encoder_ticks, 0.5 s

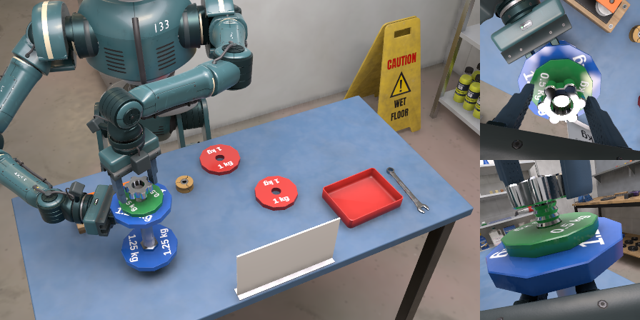R joints 50 39 -62 89 -29 32 -92, 536 -19 168, 26 97 0, 97 -26 2, 27. L joints 102 -1 -85 53 -83 101 -91, 534 -27 249, -1 1 -100, -55 83 1, 68. Torso joints 409. Base. Camera 1321 56 1056, -71 12 -69, 17 99 0
2619,2492,1340,3061,1718,2417,1002,27,3205,2034,1082,2654,1099,3203,1016,68,409,0,0,2048

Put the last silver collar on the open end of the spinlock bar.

2617,2491,1342,3061,1718,2417,999,8,3215,2038,1065,2659,1117,3192,1736,68,409,0,0,2048
